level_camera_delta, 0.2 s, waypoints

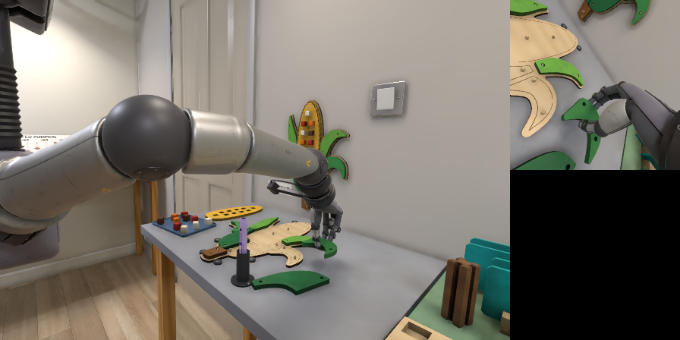R 158 229 555, 0 100 0, 68 0 73, 29, tips 12 17 104, 20 59 105, 5 58 105, -8 36 47. Base. Camera 286, 0 13 99, 100 -2 0

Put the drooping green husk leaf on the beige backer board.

R450507534500494500485t501516497i499491498m500493498r500499501 B500500500
